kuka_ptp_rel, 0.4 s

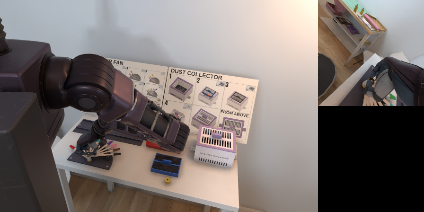R joints 20 44 -60 111 59 -51 -33, 320 -58 46, -1 0 -100, 14 99 0, 3, tips 15 26 90, 15 47 92, 6 37 57, -8 34 51, -17 32 46. Torso joints 787. Base. Camera -359 -264 722, 83 -8 -55, -7 -100 5

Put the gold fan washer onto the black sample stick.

PTP_REL {A1 0.00, A2 -0.11, A3 -0.07, A4 -1.35, A5 2.04, A6 1.07, A7 -1.81}
GRIP(0.3)
